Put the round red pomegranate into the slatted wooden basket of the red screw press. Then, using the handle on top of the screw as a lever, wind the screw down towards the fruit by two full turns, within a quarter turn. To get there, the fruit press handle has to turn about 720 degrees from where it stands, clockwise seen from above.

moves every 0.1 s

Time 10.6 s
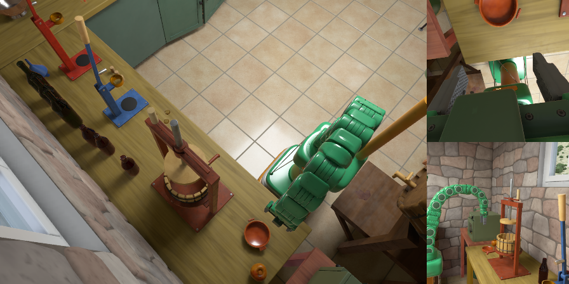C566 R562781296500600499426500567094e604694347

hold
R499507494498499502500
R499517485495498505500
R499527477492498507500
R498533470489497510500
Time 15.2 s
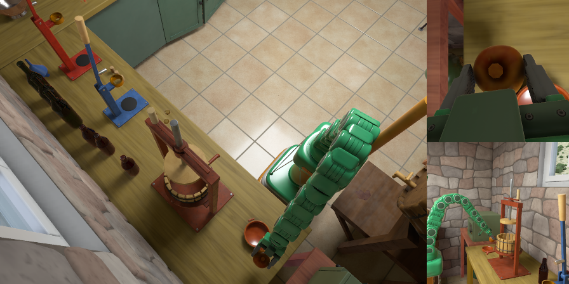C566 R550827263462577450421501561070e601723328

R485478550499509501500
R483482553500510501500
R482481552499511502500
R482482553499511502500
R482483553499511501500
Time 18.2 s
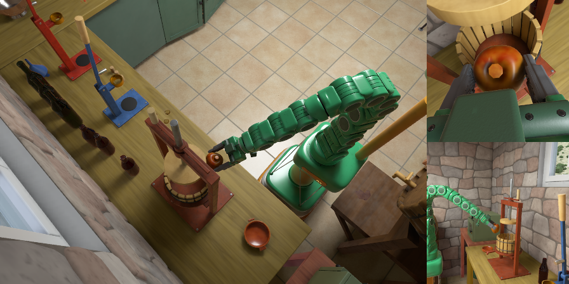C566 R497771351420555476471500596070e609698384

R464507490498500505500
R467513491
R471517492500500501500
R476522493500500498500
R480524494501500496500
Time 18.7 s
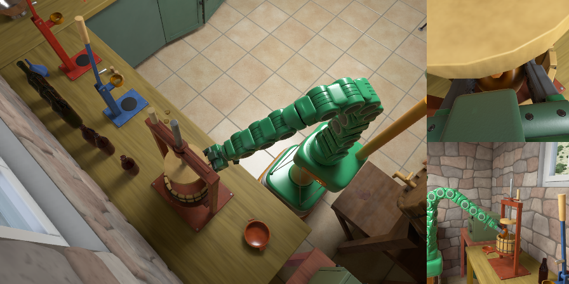C566 R482780346419554476472500596070e592704379

R482525495502500496500
R483526495502500495500
R483523495501500496500
R482519495501500496500
R482518495501500496500
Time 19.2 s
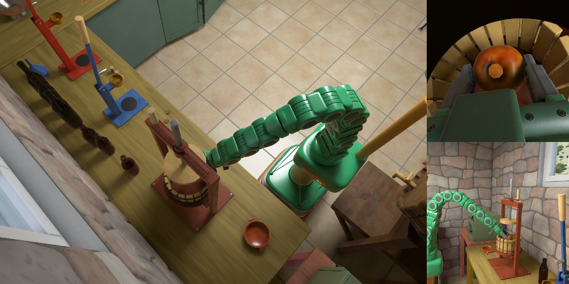C566 R472792344425562478471500596070e577711375

R484516495501500497500
R486515496501500497500
R488515496501500496500
R493512498501500495500
R498509499501500495500
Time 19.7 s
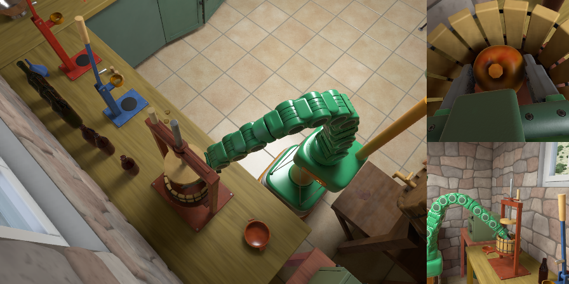C566 R466800342430568479471500596070e567716372

R500508500501500496500
R500507500501500496500
R500504500
hold
hold
hold
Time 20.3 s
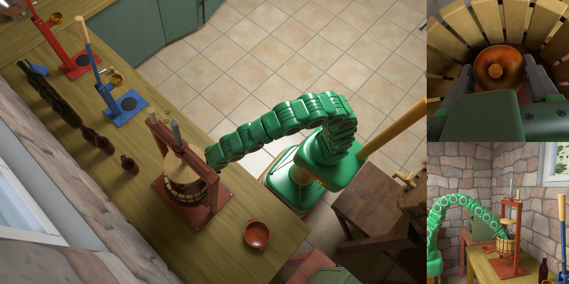C566 R466803342433571480471501596070e565717372

R500500500500500500511
hold
hold
hold
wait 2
R500494500500500502500
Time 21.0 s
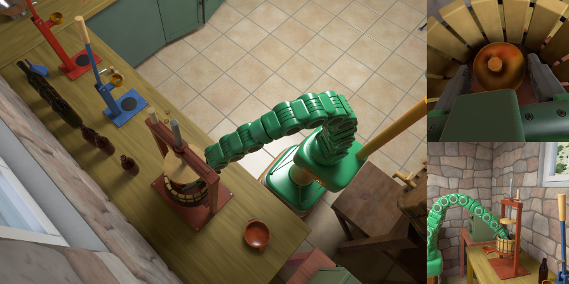C566 R466803342433571480471500596081e565717372

R501489500499500505500
R503485501498500507500
R507484503498500507500
R514482505498500505500
R519480506498500505500
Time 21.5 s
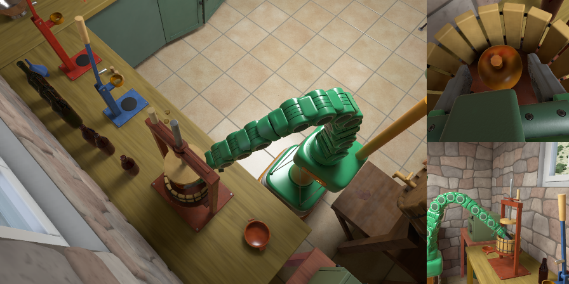C566 R469796343426563478471500596081e572713374

R523477506499500505500
R525475507499500506500
R526471508498500507500
R528468509498500507500
R534470510498500507500
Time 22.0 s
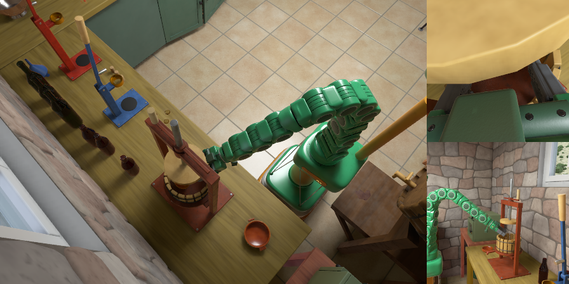C566 R483781347419553476471500596081e591705379

R537474511498500506500
R542479513498500506500
R544484515498500505497
R534475517498498505497
R520465519498495505500
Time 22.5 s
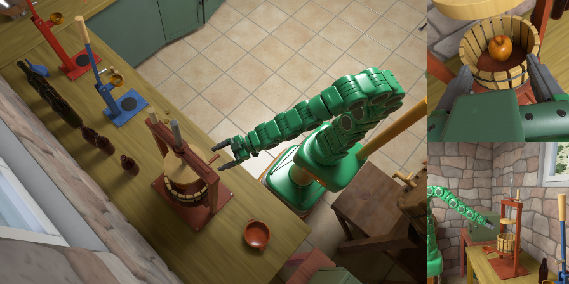C566 R504768354413542473470501596078e616700389

R499458516499493505500
R481453513499492506496
R471454511498493506500
R470456511497493505497
R468455512497493505500
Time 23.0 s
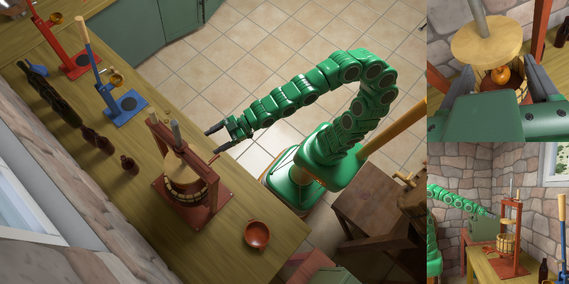C566 R495744362414533460458500591071e611700415

R469457511498493505497
R470457510498492505500
R470455510497493505497
R470456511497493505500
R471458510497493505500e471508509
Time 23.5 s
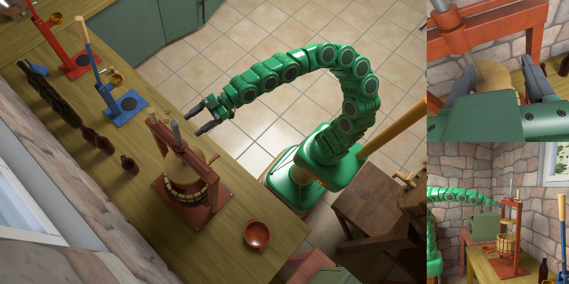C566 R479721368418524447446500584065e595707432

R472460509497494505500e473501499
R474461507497494504500e474498493
R474464504497495504496e474497487
R474469499497496504500e473496481
R472476495498496503500e471497476
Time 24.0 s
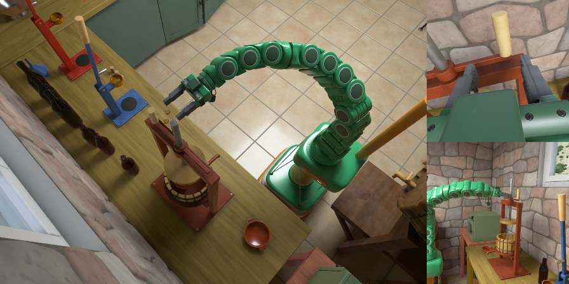C566 R464702372423517438437500578061e580706428

R470484487498497503500
R469492480499499502492
R473498476
R475502477499500501491
R480503481
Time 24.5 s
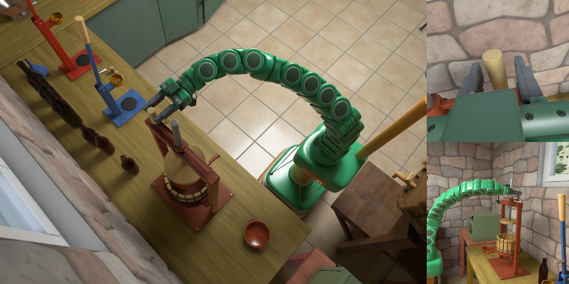C566 R449698363425514435435500576044e564709411

R483505483
R490500491
hold
hold
R500499500500501500477
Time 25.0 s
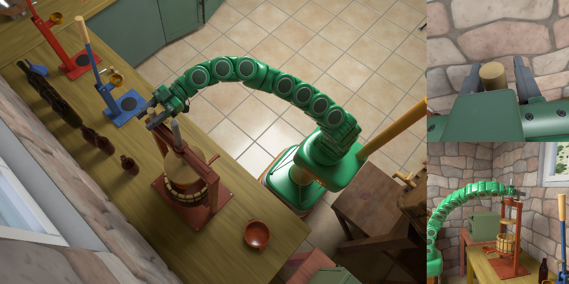C566 R444700359425514435435500576044e559712405

R500500500
hold
hold
hold
hold
R509501509500499500490
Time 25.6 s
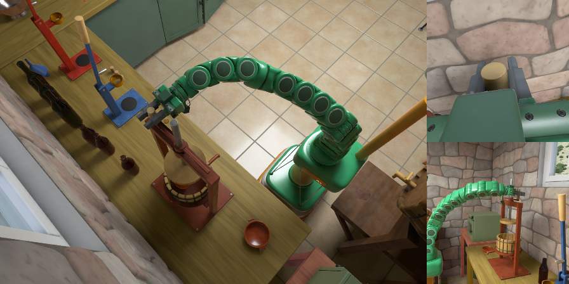C566 R444699359424514436435500576028e560711405

R519501517
R530501522
R536500522
R540500518500495499500
R542500514500494499500
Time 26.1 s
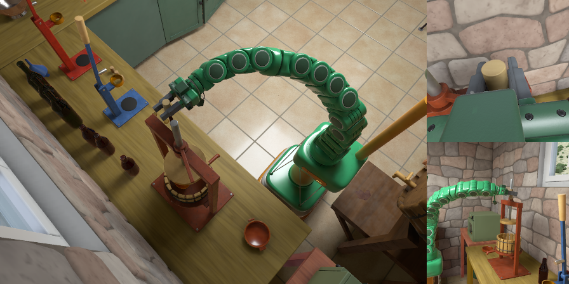C566 R458699367423514438437500578028e575706421

R545500509500494500500
R546500504500493500500
R546500498500493499500
R545500493500493499500
R544499487501492499500
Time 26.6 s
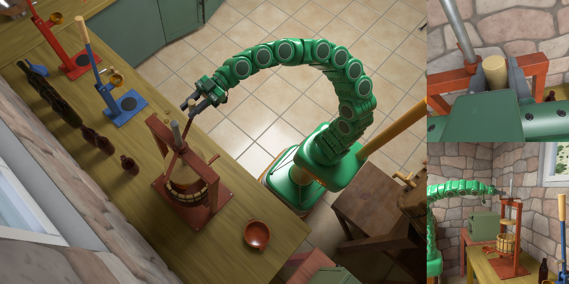C566 R480699367426513434433500575028e593703433

R541499483500493500500
R539499476500493500500
R534499472500493500500
R528499466500493500500
R521499463500494500500
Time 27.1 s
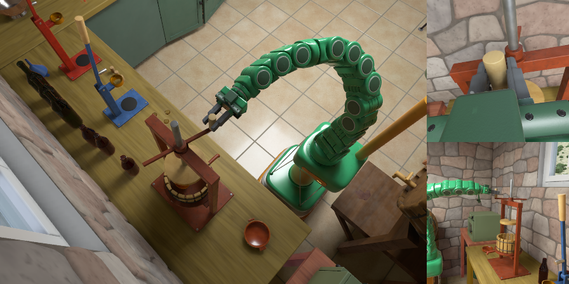C566 R497699354431513429428500570025e603701433

R513499460500494500500
R507499457500495500500
R500499456500495499496
R495499457
R488499459500496500500
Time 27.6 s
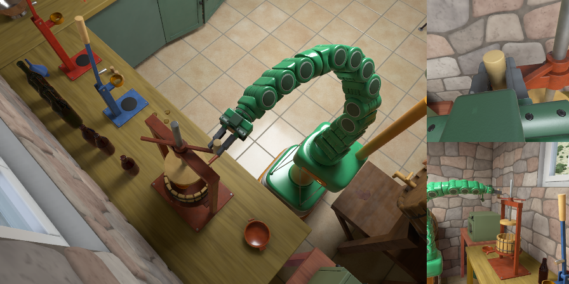C566 R499699333435514426425500566024e600697420

R483499462
R478499465499496500500
R473499468
R468499473
R466499478
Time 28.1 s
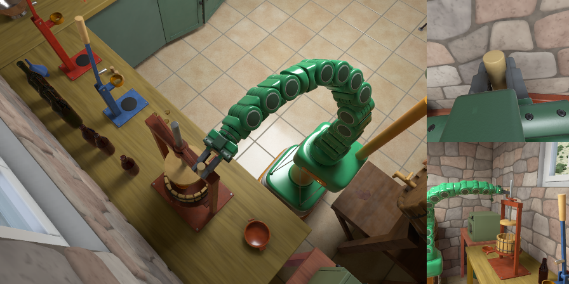C566 R487699315437515424423500564024e585698404

R468499485
R473499490499499500520
R485499495
R494499498
hold
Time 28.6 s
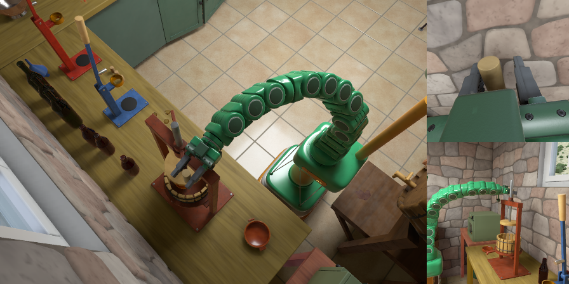C566 R476699311437514424423500564044e576701396

R500500500
hold
hold
hold
R509498511
R518496522
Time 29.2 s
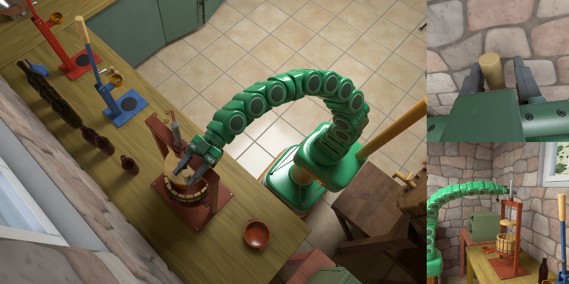C566 R478698314437513424423500564044e577701398

R523495532
R521497538501500500489
R516500545502501499500
R507504550502501498486
R496504553e507504531
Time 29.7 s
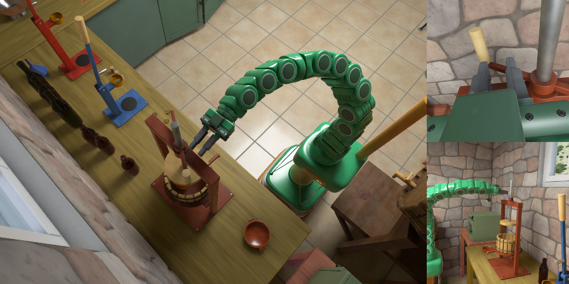C566 R486699337436515425424500565024e588700417

R487504552501500499492e498507526
R476503548502499499500
R470501542501497499494
R469502533500497499500
R471502526500498500500
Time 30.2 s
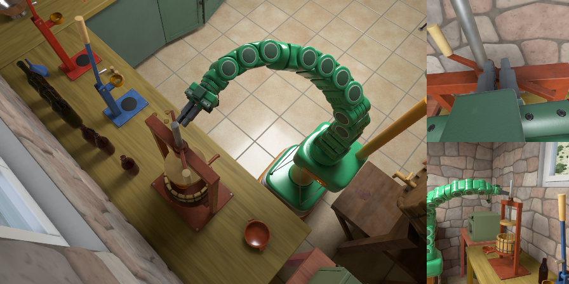C566 R473700359439517422421501562010e579706426

R473500522500498500497
R479500517500498500500
R484501511
R487499510500499500500
R487501510500499500500e483507489
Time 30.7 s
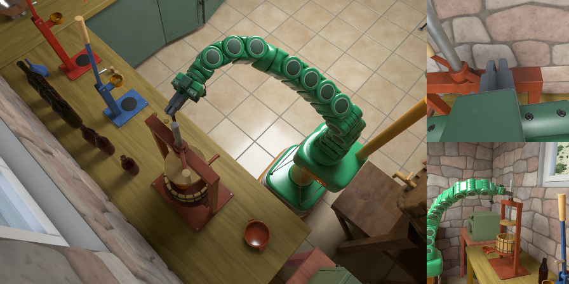C566 R463700367442517421419500559005e567711420

R488500509e483507491
R488500510500499500500e481510490
R488500510500499500495e477513489
R487505511500498500500e476516494
R486509512e476517502
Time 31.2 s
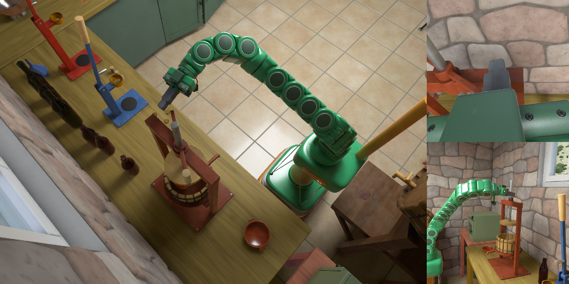C566 R456702374444518419418500557000e556717415

R486512513500498501500e480515507
R493514507e493509506
R501516501e509500508
R507514496e520491513
R512508494500501500500
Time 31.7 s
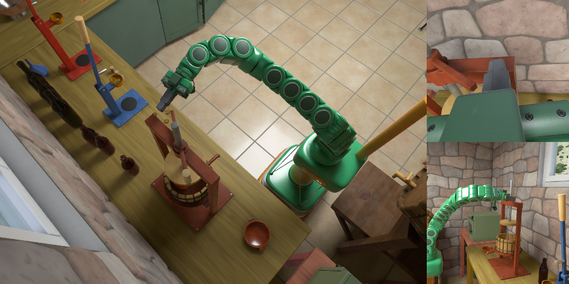C566 R455709375445517418417500556000e556720420

R517502491
R517500494500503499500
R517499501500506499500
R519499504501506500500
R521499502501506500500
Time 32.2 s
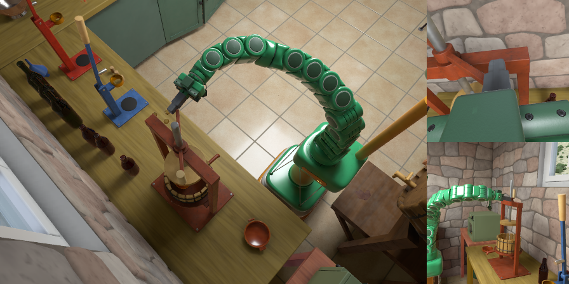C566 R465709375438517423422500563000e571712430

R531499498
R542500494500502500500
R547500485
R548500478
R543501470
